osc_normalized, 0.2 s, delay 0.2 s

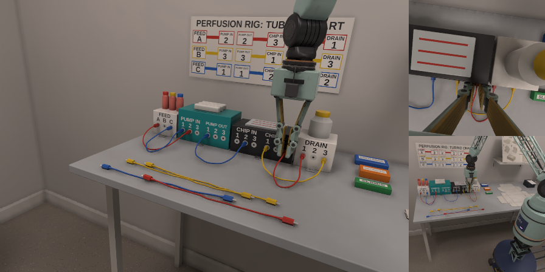R 472 -544 57, 0 0 -100, -100 0 0, 11. Base. Camera 358 259 343, 42 -85 -32, -89 -46 6

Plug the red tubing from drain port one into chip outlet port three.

[0.000, 0.000, 0.000, 0.000, 0.000, 0.000, 0.70, 0.000, 0.000, 0.000]
